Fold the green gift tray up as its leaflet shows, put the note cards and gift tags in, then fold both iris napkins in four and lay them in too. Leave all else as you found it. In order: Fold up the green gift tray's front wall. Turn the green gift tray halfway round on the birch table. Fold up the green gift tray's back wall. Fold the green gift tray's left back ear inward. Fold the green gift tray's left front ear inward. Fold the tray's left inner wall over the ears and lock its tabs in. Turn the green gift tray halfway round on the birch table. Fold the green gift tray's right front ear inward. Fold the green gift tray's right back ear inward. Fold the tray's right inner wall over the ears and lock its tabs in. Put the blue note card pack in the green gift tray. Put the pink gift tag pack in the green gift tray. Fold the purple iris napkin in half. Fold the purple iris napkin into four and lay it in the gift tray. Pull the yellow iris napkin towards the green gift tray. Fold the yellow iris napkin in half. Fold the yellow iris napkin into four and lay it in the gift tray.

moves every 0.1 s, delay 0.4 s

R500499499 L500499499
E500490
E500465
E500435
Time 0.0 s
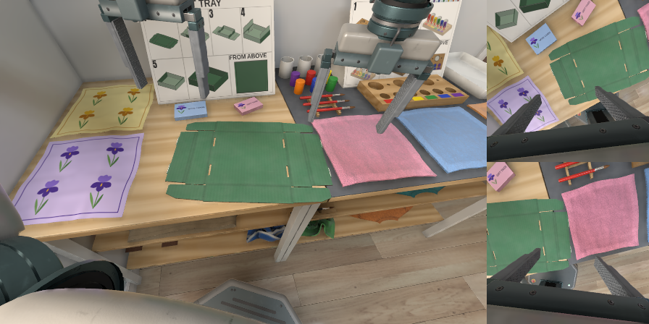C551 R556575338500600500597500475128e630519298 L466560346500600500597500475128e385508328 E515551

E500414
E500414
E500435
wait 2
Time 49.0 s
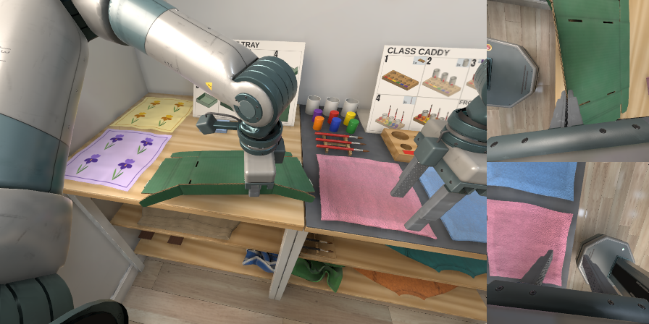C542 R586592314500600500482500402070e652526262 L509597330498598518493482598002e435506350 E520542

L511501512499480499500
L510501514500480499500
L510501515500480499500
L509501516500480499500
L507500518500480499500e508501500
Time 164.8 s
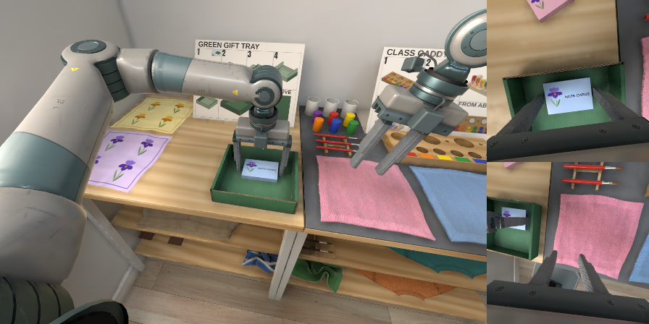C542 R572585339480598503597520484050e645534278 L514612365502600508599500483118e428537359 E520542

L502479512501495500500e506488498
L503484523501493500500e509491499
L505487534501492500500e513496501
L506490542501492500497e515499502
L507492547501492500500
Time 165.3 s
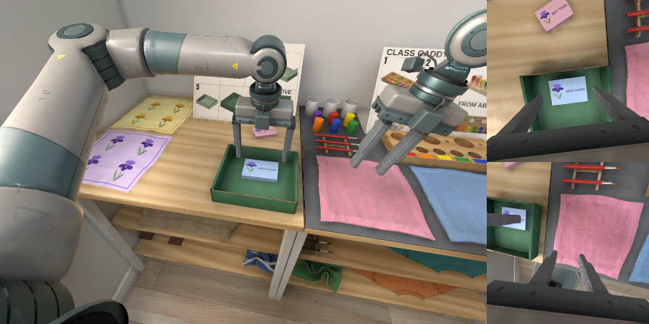C542 R572584339480598503597520484050e645534278 L515597366502600508599500485118e429529358 E520542

L507494547502492500500
L507497544502492500500
L506500540502492500500
L505505537502491500500
L504509536502491500500
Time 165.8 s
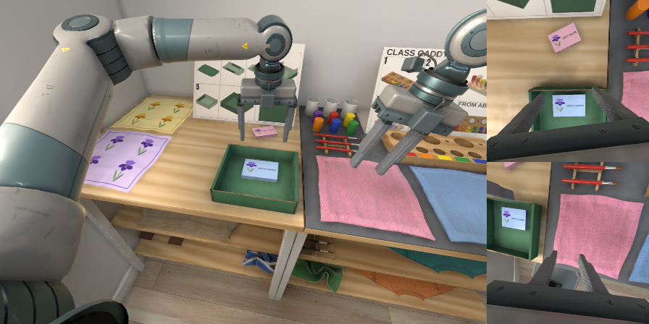C542 R572585339480598503597520483050e645534278 L517593383500600509600500498115e435528358 E520542

L504514536502491500500
L504517536502491500497
L505522535502491500500
L504522532502492500500
L503516521501495500500
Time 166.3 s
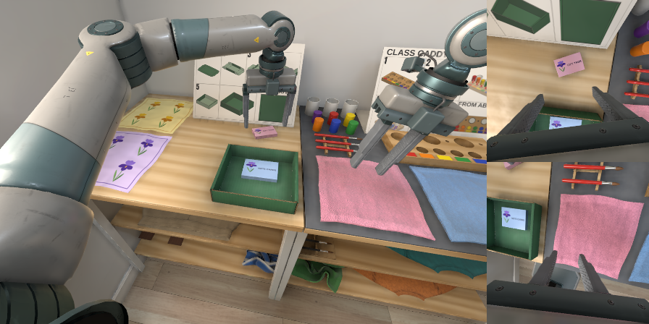C542 R572585339480598503597520484050e645534278 L519594400499599510600500510115e442530359 E520542

hold
R499499499 L500501502
hold
hold
hold
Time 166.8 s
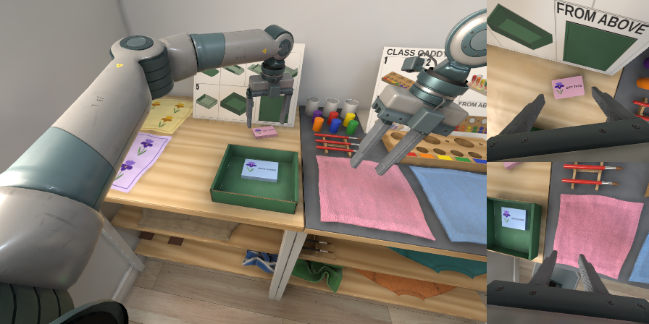C542 R572585338480598503597520483050e645534277 L521603415497599511597501523112e452537361 E520542

L499499499
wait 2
L499508502500499500500
L498516505
L498522504
L498520502
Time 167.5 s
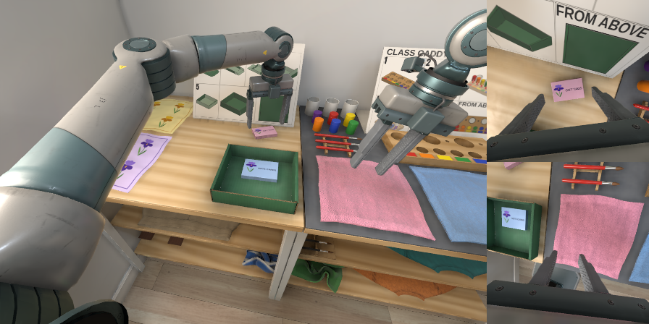C542 R572585339480598503597520484050e645534278 L521603415497599511597500523112e452537361 E520542

L499515499
L499511499
hold
L500502499
L500500499
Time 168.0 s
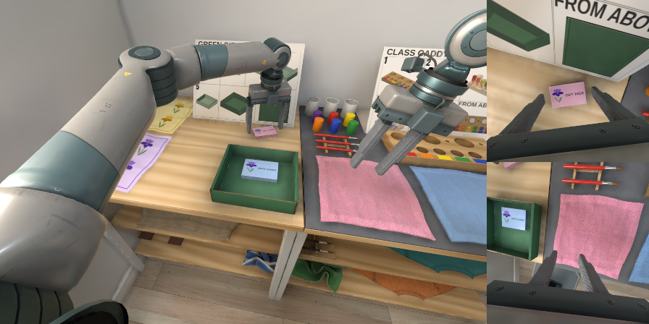C542 R572585339480598503597520484050e645534278 L521611417497599511597501524112e452541361 E520542

L500500499501500500495
hold
L499499499500500500495
hold
L499498499500500499495
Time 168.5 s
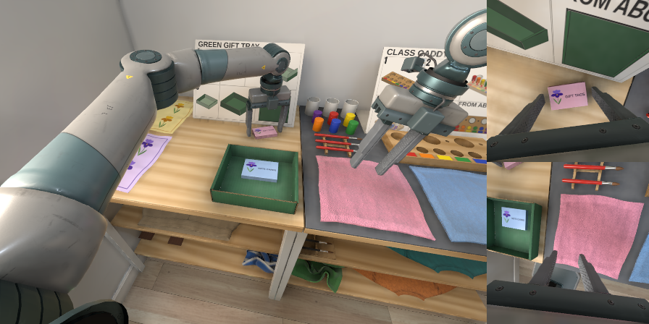C542 R572585339480598503597520484050e645534278 L521614417497599512597501524106e452543362 E520542

hold
L499499499500500500495
L500499499
L500499499500500500495
hold
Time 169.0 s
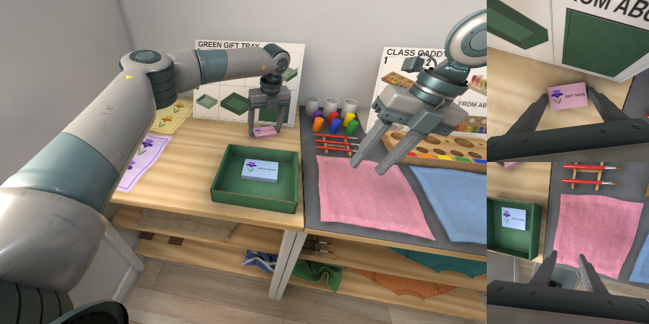C542 R572585339480598503597520484050e645534278 L521614417497599512597500524096e451543362 E520542

L499499499500500500495
hold
hold
hold
L500499499500500500495
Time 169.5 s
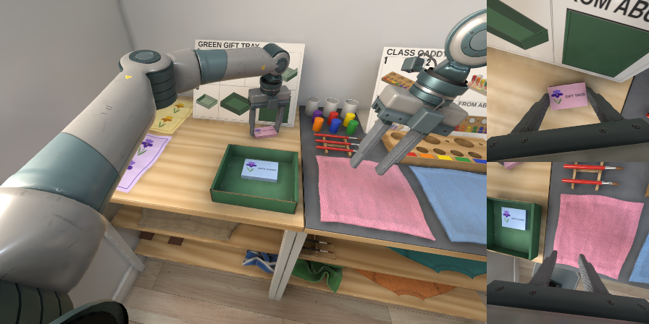C542 R572585339480598503597520484050e645534278 L521614417497599512597500524085e452543362 E520542

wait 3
L499486497
L498473494500501500500
L498463486500502500500e494478496
L497465478500504500500
L496471473500505500500
L495478470500505500500
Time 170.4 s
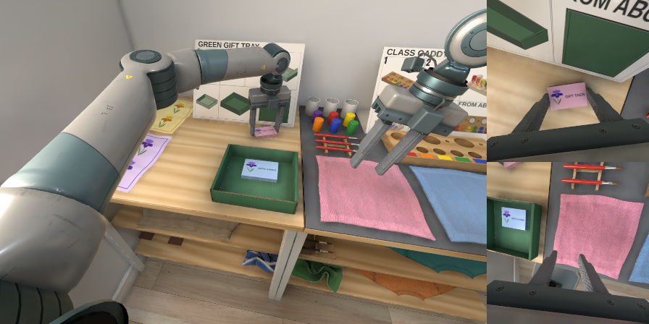C542 R572585339480598503597520483050e645534277 L521611417497599511597500524085e451541361 E520542

L495483467499506500500
L495486465499507500500
L494487462499507500500
L494489460500507500500
L494490459500507500500
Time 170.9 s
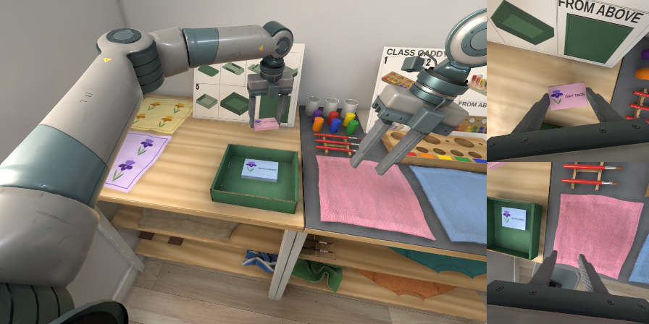C542 R572584339480598503597520484050e645534278 L520599408498599512598500518085e446533360 E520542

L493493459499507500500
L493496460499507500500
L493498460499507500500e488495497
L494499459499507500500
L494501458499506500500
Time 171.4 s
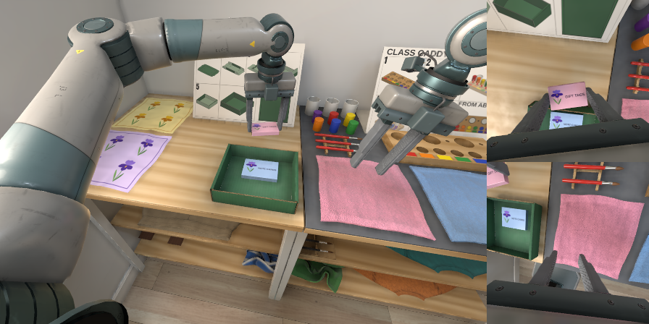C542 R572584339480598503597520484050e645534278 L518593389499599513600500506085e435528358 E520542

L493504458499506500500
L493505458499506500500
L494506460499506500500
L494508462499506501500
L494510465500506501500e500500500
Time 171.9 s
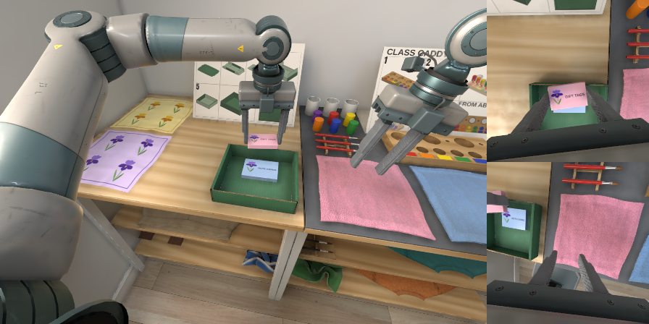C542 R572584339480598503597520484050e645534278 L515593371501599513600500495085e429526357 E520542

L495513469500505500500
L495520474500504500500
L496528479
L497530486499501500500
L499526493
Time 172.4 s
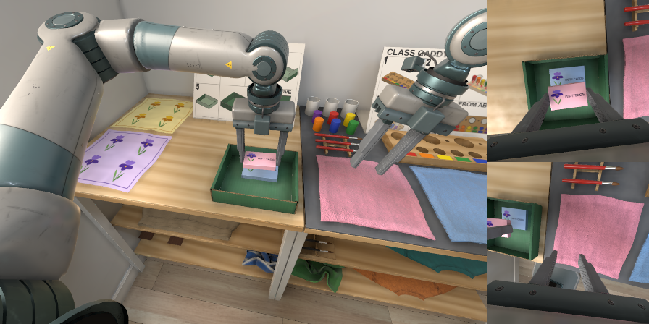C542 R572584339480598503597520484050e645534278 L512597354501599513599500486085e427527357 E520542

L499520497
L499515499
L499510499
L500505500
hold
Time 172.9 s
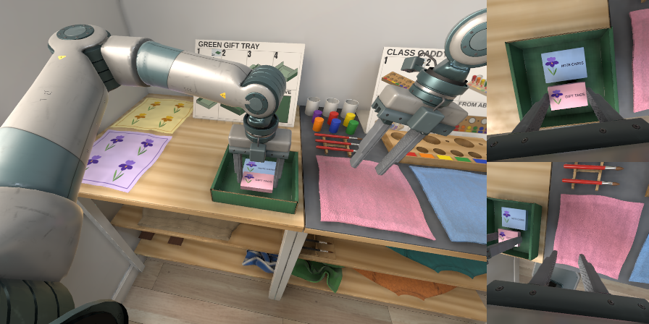C542 R572584339480598503597520483050e645534278 L511609347502599512599500483085e428533358 E520542

L500500499500500500514
hold
hold
hold
hold
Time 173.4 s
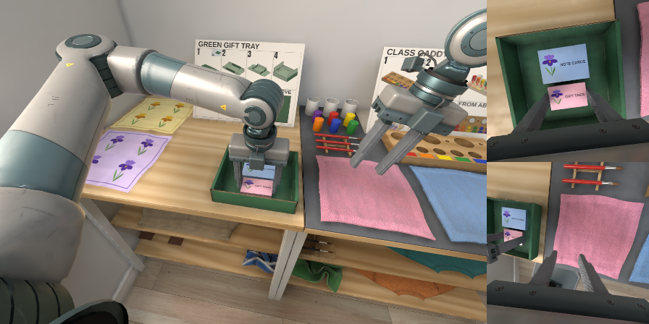C542 R572584339480598503597520484050e645534278 L511613347502599512599500483085e428535359 E520542

hold
R503500506500505499500 L500492500
R507501514500509498500 L500483500e501487497
R510502519499512497500 L500470500
R510502520499513496500 L499461499
R510502520499514496500 L499462498500502500500
R510502519499513496500 L500469498500504500497
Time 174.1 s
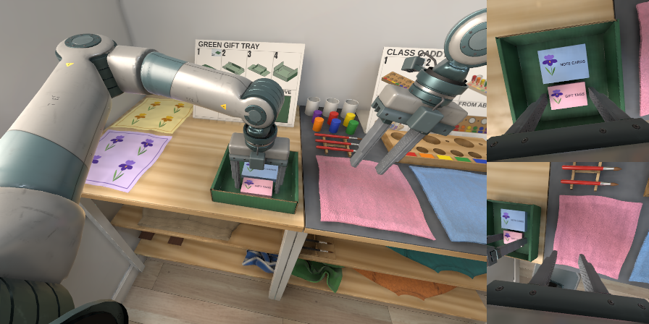C542 R573585340481598503596519480050e645534278 L511611347502599512599500483099e428535359 E520542

R510502519499513496500 L502479499499509501500
R511502520500513496500 L504485499498514502500
R510502520500513496500 L508489498498517502500
R511502519499514497500 L511491498498518501492
R510502519499513497500e489494510 L515492498498518501500
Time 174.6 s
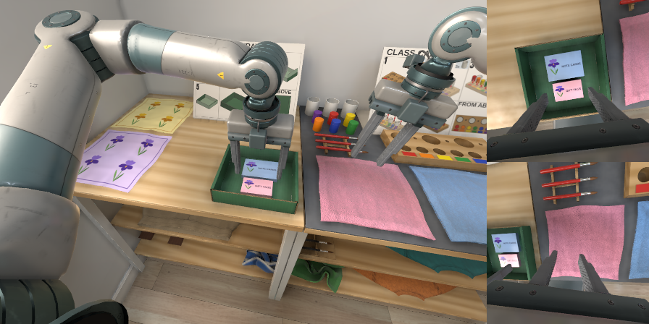C542 R578586350488599504590513459050e640532283 L512596347502599511598500479096e427526356 E520542

R510502519499513496500e488495511 L518492497498518501493
R510501519500513496500 L521493497498518502500
R510501519500513496500 L524494497498518502491
R511502519500514496500 L527495497498518501500e529500502
R511502519499513496500 L530496496498518501490
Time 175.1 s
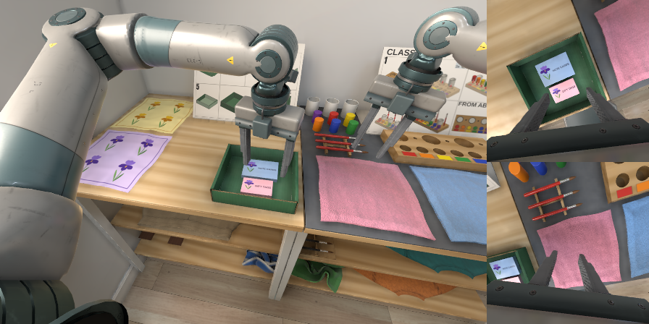C542 R583588360494600504580508441050e636530287 L517592347502600507588501452081e432525357 E520542

R510501519499513497500 L532496496498518501500
R510501519499513497500 L535497497498518501489
R510502518500513496500 L538497497498518501500
R510502517500512496500 L537498497498517501500
R507500511500509497500 L526499497499512501500
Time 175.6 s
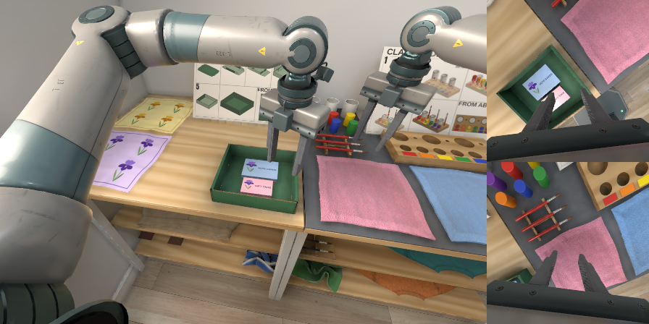C542 R588588369500600503567502425050e630529293 L530590346501600503571501429062e445525358 E520542

R503500505
hold
L499498499500500499500
hold
L499499499
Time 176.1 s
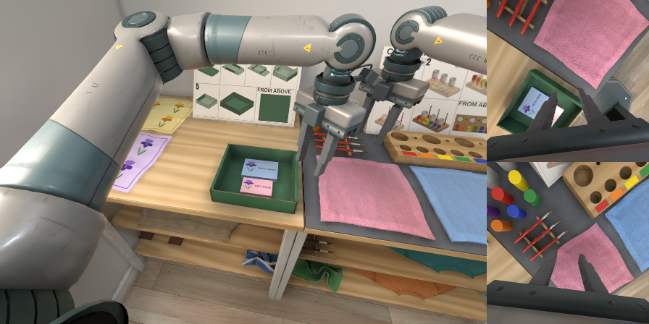C542 R591589375505600502554499416050e624529297 L543590345499600500554500416051e460527358 E520542

hold
R499498499
R498498499
hold
hold
hold
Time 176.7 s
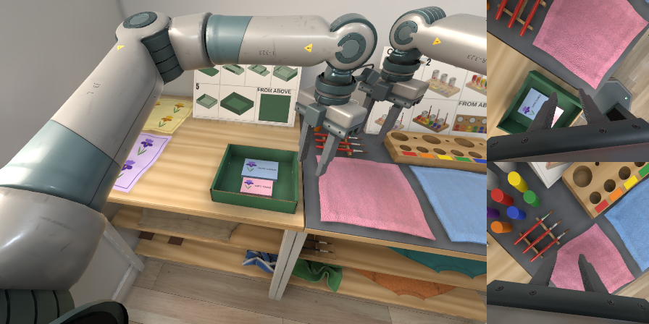C542 R592590375505600502554499416050e624529297 L543589345500600500554500416051e459527358 E520542

Le501496499
L500499499e500482495
Le500469490
Le500460485
Le502458482
Le504458480
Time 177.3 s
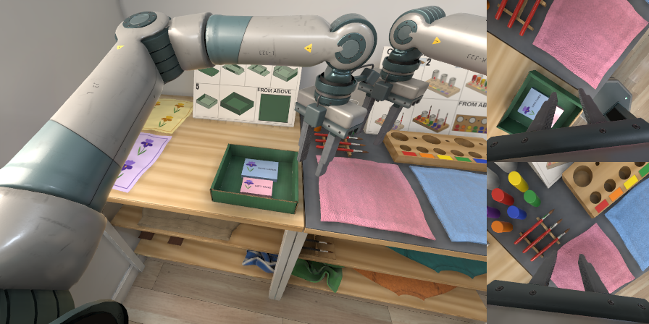C542 R591589375505600502554499416050e624529297 L543590345500600500554500416051e459525357 E520542

Le506459479
Le508461477
L499499499e510462476
Le512465474
Le514467473
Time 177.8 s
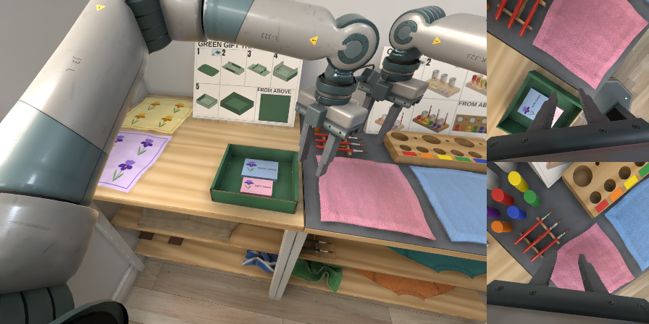C542 R591589375505600502554499416050e624529297 L543589345500600500554500416051e459509351 E520542

Le516469472
Le515476477
hold
hold
hold
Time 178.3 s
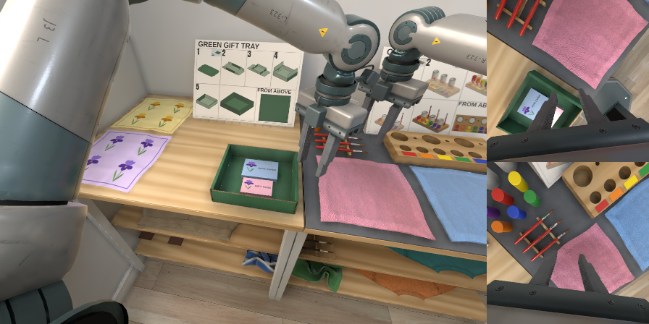C542 R591589375505600502554499416050e624529297 L543590345500600500554500416051e465488337 E520542

L499499500
hold
hold
B500500503
B501501511
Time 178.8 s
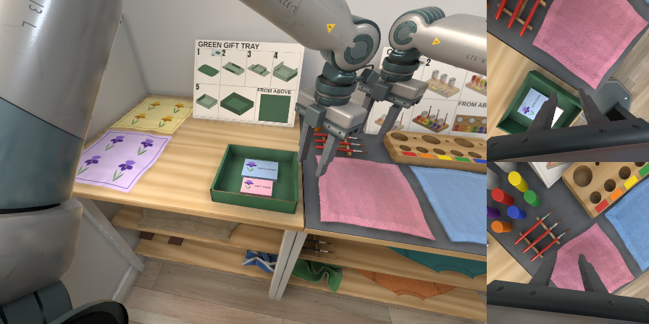C542 R591590375505600502554499416050e624529297 L543590345500600500554500416051e467485333 E520542

B503503522
B504504532
B505505542
B506506551
B507507559
B507508566
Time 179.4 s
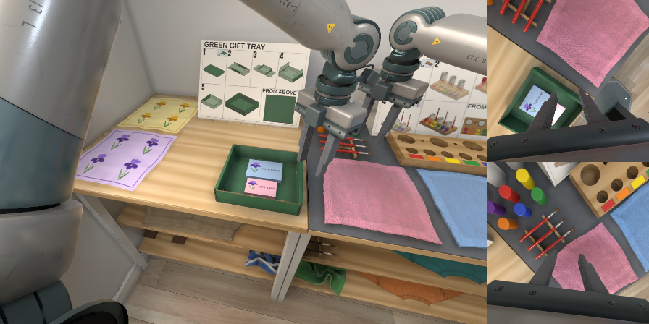C542 R591589376505600502554499416050e624529298 L543589345500600500554500416051e467485334 E520542

B508508571
B509509575
B509509577
B509509578
B508509578
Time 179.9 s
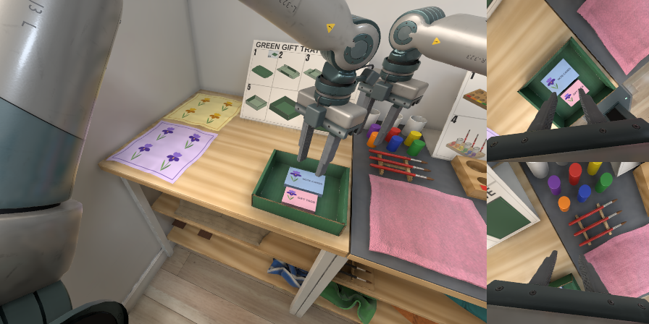C542 R591590375505600502554499416050e622529301 L543590345500600500554500416051e463485333 E520542

B508509576
B508509571
B508508566
B507507560
B506506552
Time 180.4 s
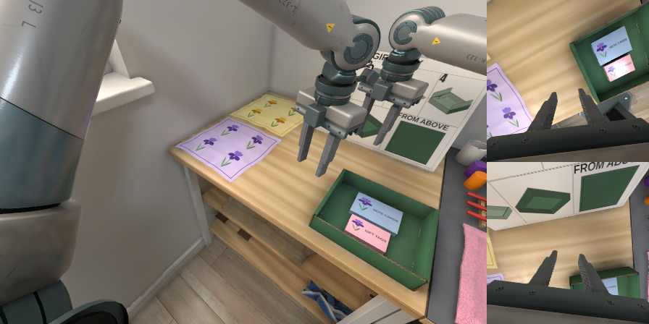C542 R591590375505600502554499416050e622529301 L543590345500600500554500416051e463485333 E520542

B505505543
B504504533
B502503523
B501501512
hold
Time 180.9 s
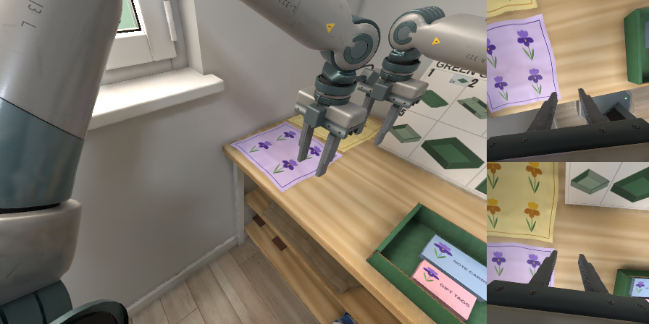C542 R591590375505600502554499416050e623529299 L543590345500600500554500416051e465485333 E520542

hold
hold
hold
hold
E491501
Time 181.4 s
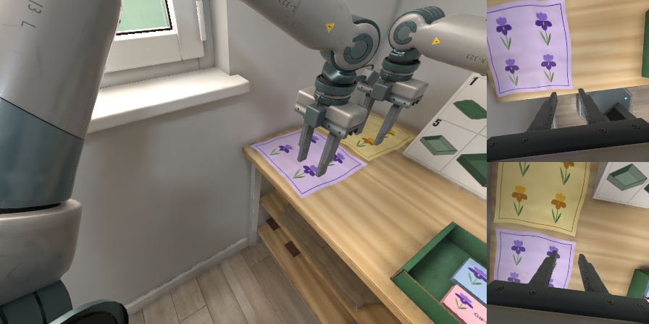C542 R591589375505600502554499416050e624529297 L543589345500600500554500416051e467485333 E520542

E468503
E436506
E410509
E402510
E415509
